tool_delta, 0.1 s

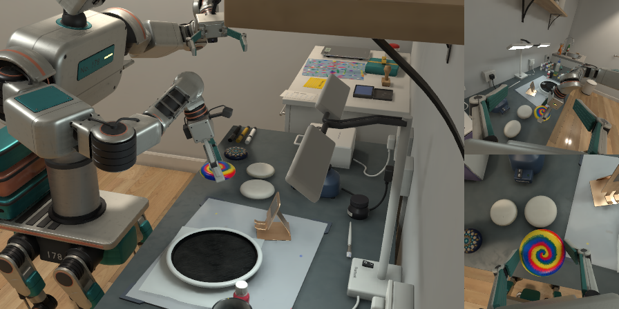R -36 740 1399, 33 94 2, 7 0 -100, 103. L -33 439 1592, 20 29 -93, -98 4 -20, 144. Camera 816, 0 44 90, 100 -1 0

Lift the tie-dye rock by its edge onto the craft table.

R503466529504501491487 L500500500
